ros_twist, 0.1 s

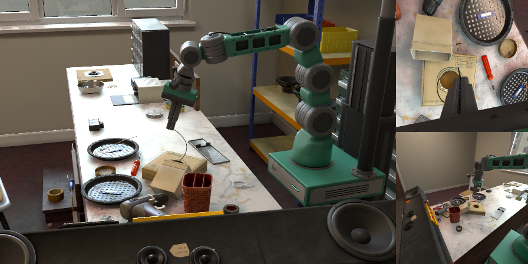R 571 -88 209, 23 -13 -97, 86 -45 26, 2. Camera 1007 1463 830, -30 -88 -37, -95 32 1

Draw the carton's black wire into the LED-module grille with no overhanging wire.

twist: {linear: {x: 0.037, y: 0.042, z: 0.219}, angular: {x: -0.06, y: -0.33, z: -0.12}}
gripper: {position: 0.005}
